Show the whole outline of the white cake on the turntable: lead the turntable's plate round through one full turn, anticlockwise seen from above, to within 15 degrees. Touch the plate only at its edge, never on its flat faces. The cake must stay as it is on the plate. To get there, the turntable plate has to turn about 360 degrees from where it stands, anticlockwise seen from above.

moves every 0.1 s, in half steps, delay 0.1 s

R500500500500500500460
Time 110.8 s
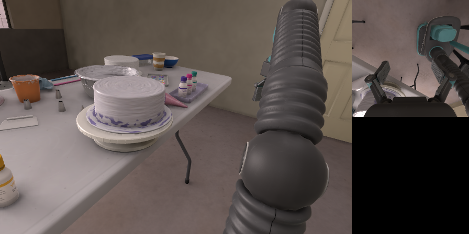C526 R568549386500600500529500404096e538540309

R496500500500500500460
R492500497500502500460
R475500492502506502460
R453500486504510502460
R425498480506516504460
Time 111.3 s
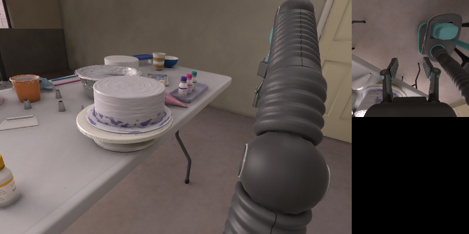C526 R564549385499600501526501404050e537540307

R402500474508522507460
R386502469507524511500
R382504469507526513500
R384504471505526512500
R386502473503526514500
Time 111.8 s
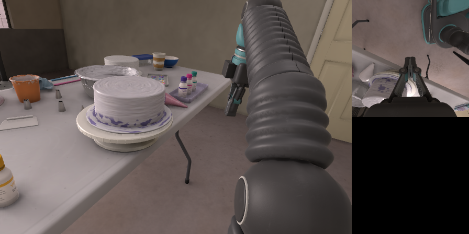C526 R534550376492599508503508400000e531539288

R388502475501526514500
R392500476499524514500
R396498476499524514500
R397498478497526514500
R397498480495526514500
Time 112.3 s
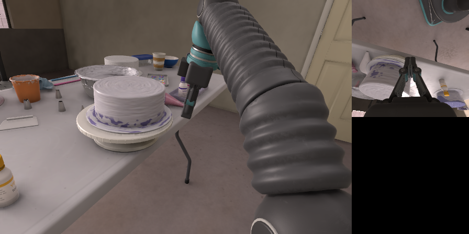C526 R508550370484598510481507402000e533539282

R399498482495524512500
R401498484493524512500
R403498486493526510500
R402502490493526508500
R402504492494526506500
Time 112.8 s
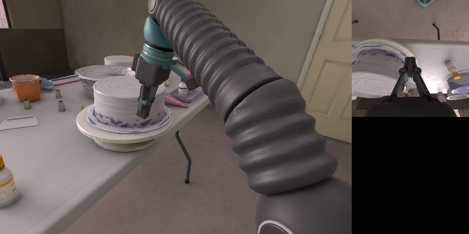C526 R481550365479597510458500409000e535539285

R404506499494526506500
R404510501496528504500
R403514507498528502500
R405518511500528500500
R408524517502530500500
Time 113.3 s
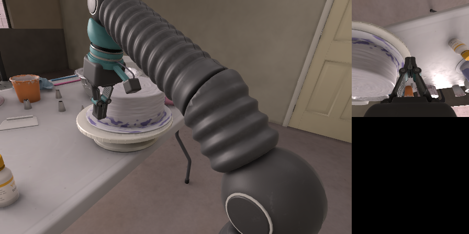C526 R455552365480597512436496423000e528539295

R410530523504532498500
R415538534506532496500
R419544542508532495500
R428548553512532495500
R435552561517532493500
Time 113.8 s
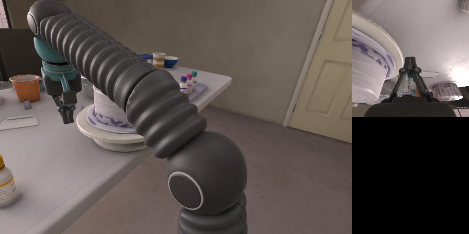C526 R432562374489597522416503445000e512542307

R451548560517526493500
R466540552514520495500
R483524537510514497500
R492514521506508498500
R497506510
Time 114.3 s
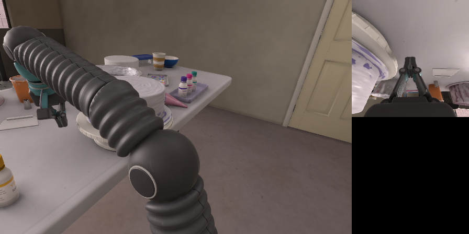C526 R422572387499594535408513464000e498547315

R500502502502500500500
hold
hold
hold
R502498502
R506498502
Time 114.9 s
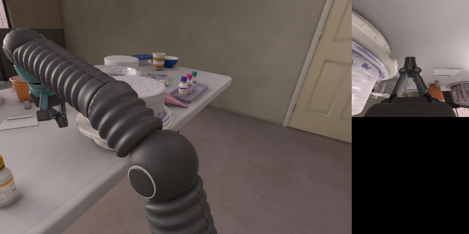C526 R422573388499593536407513465000e498547315

R510498503
R516496505
R517496507500498500500
R518496505
R518498505
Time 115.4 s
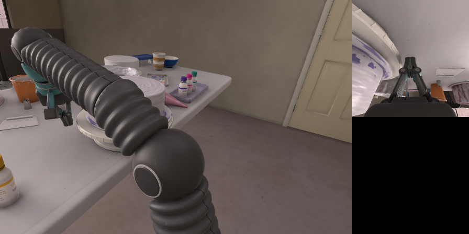C526 R425572389499593536408513464000e500546314

R516500505
R510502505
R506502498
R507502488500496500500
R514504475500490502500
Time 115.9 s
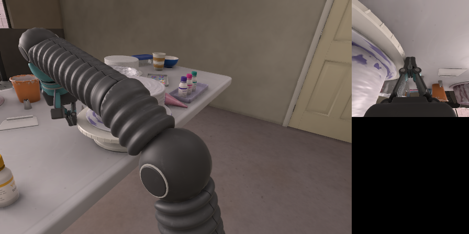C526 R428572389499593536408513464000e503545314

R525502458500482502500
R536500445498478502500
R549498438498474502500
R559498436498472502500
R569498441498470500500
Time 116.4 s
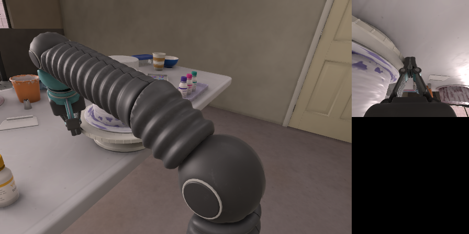C526 R437573376490594533416510446000e516541303

R576498452496470498500
R579498460496472496500
R583498468498472494500
R588498481500472494500
R589498489503472492500
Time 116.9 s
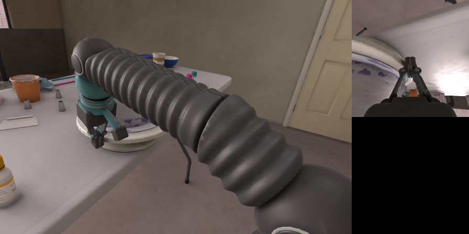C526 R457573365483595527434510425000e536539288

R588498501503474490500
R590498509505474490500
R587498521507472490500
R586498529507472490500
R581500540507472488500
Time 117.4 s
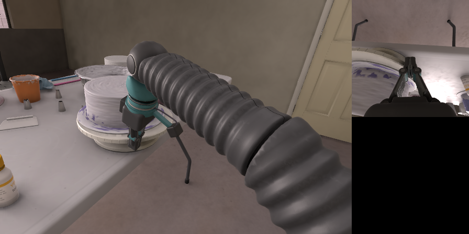C526 R480573366483595526456517412000e544541275

R577500548507472488500
R570500558505474488500
R563500565505474490500
R555502572507472490500
R546500576507472492500
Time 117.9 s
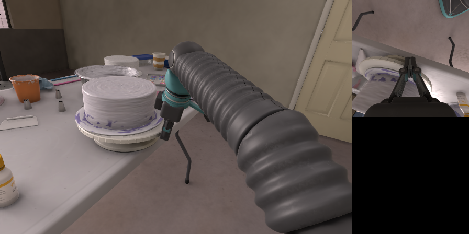C526 R499573381484595527482524405000e537540275

R536500581506472494500
R528502584506472496500
R515502587506472496500
R505502589506472498500
R495502588504472500500
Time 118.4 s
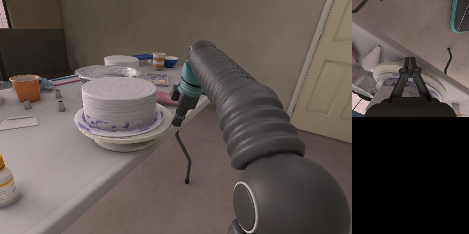C526 R507573403481594527509529405000e531539292

R487502587504472502500
R479500585502472504500
R474500578500472504500
R469502566500476504500
R470500548500482504500
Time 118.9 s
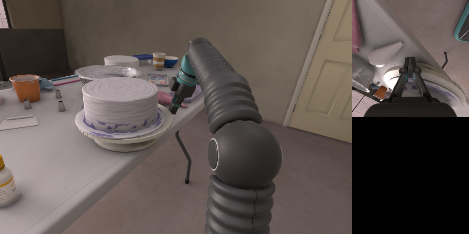C526 R502573426472594521533530410000e529542318

R480498529498488502500
R489500515
R499500510500498500500
R507500509
R511500509
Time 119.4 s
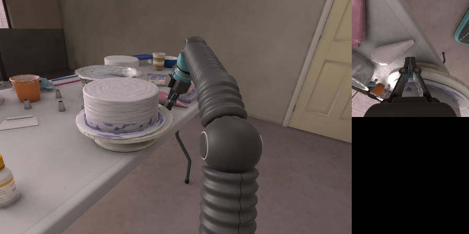C526 R498573432470594518539529413000e527546330

R514500503502502500500
R523500486502508500500
R531498460502514498500
R537498433502524496500
R539500409502530496500
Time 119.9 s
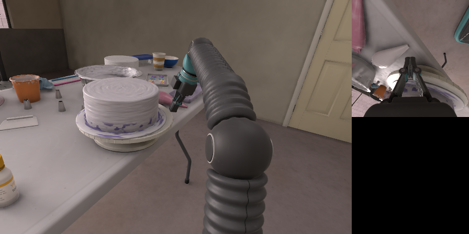C526 R504573427472594521533530410000e529544324

R534498394500532496500
R522498391498534496500
R506496390496534498500
R494496391494534500500
R478498392492532501500
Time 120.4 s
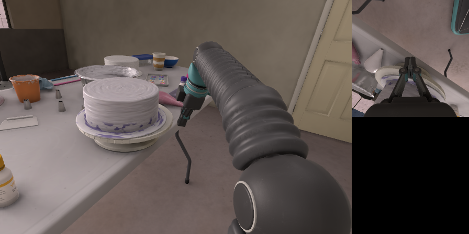C526 R510573399482594528504530405000e531539292

R466498395492532503500
R452498400492532505500
R437498409491530507500
R422498418491530509500
R411498427491530511500
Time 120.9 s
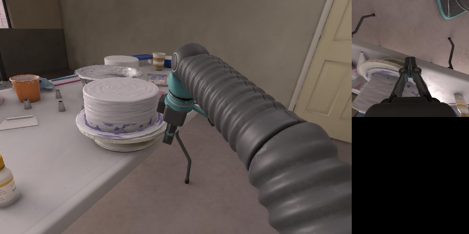C526 R498573372486595527474523406000e539542270

R402498442491530511500
R395498454493532512500
R388498469493532512500
R385498483495530512500
R382500501495530512500
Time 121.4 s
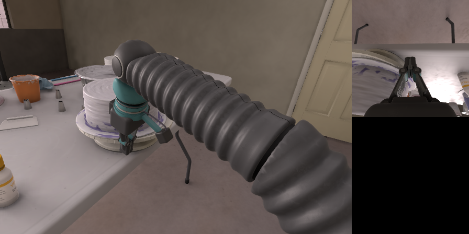C526 R471572359485595527446514417000e547541276

R384500515497532510500
R387502531499532508500
R392500544502532506500
R401500561504532504500
R410502571504532502500
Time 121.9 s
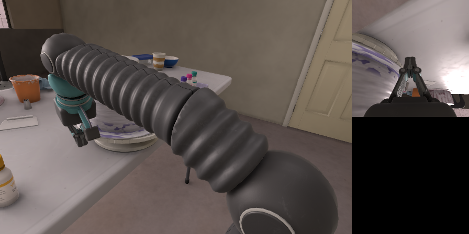C526 R442572366488594531423510438000e529539293

R422502580504532500500
R433500583504532498500
R450500574504526498500
R466500556502518498500
R484498531502510498500
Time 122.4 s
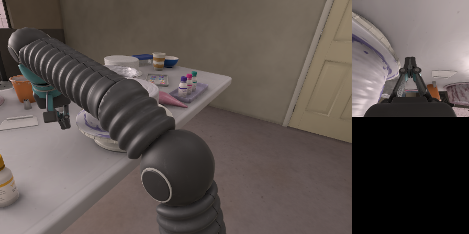C526 R424572386498594535409512461000e503545311

hold
hold
hold
R498500504500502500500
R495500512500506500500
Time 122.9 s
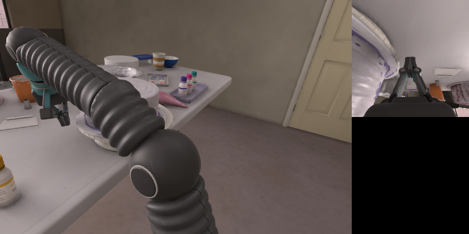C526 R423572388500593536408513464000e499547315

R492502525500512500500
R491500539500518500500
R490500549500524500500
R492500554500528500500
R496500552500530500500
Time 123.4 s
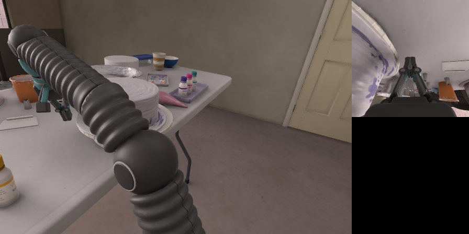C526 R421572398505594535403513479000e491552322

R500500548502528500500
R505500537502522500500
R512500523500514500500
R515500509500506500500
R514500499
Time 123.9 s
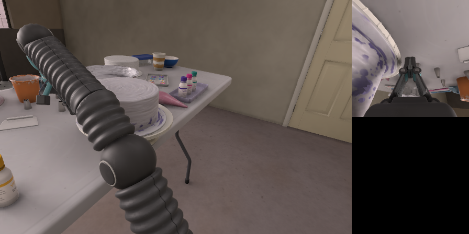C526 R422572407512594533401513499000e481561333

R512500495
R512500499
R508500499
R502502496500498500500
R503502486500490500500
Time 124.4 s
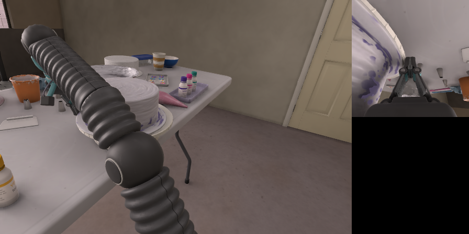C526 R425572407511593534401513499000e485558331

R504504474500482500500
R505500458500474498500
R510500449500468498500
R517500439500464498500
R525500432500462500500
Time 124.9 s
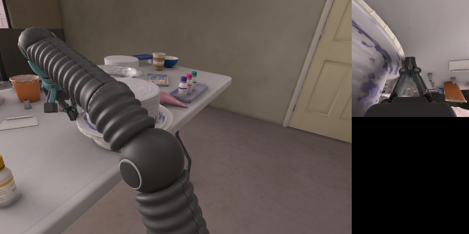C526 R426573395503593536404513474000e497548318

R533500430500466502500
R542498429498470502500
R549498432498470502500
R557498432498470502500
R567498437496470500500
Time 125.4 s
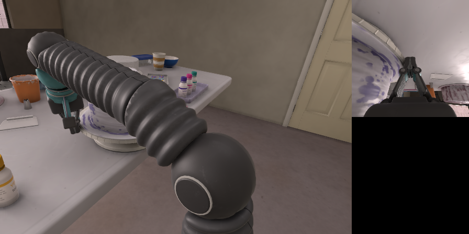C526 R435573378490593534415510449000e514541305

R575498442496468498500
R584498452498468496500
R591498461498468494500
R594498473499468492500
R597498485501470492500
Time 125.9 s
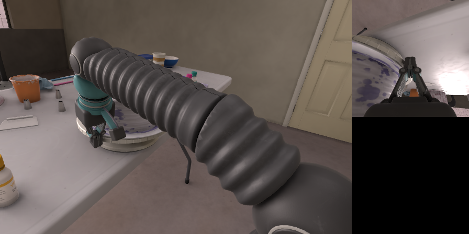C526 R456573365483595528433510426000e535539289

R598498498503470490500
R598498510505470488500
R594500523507470488500
R594500535507470488500
R589500547507470488500
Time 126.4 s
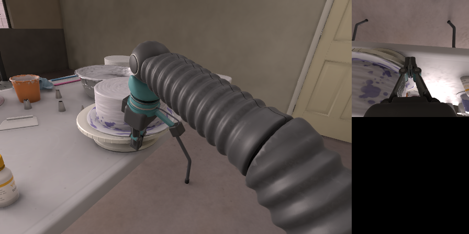C526 R482572367483595526458517411000e544541275

R582500556507468488500
R573500568507468488500
R564502577507470488500
R550502582507472490500
R536500579507472492500
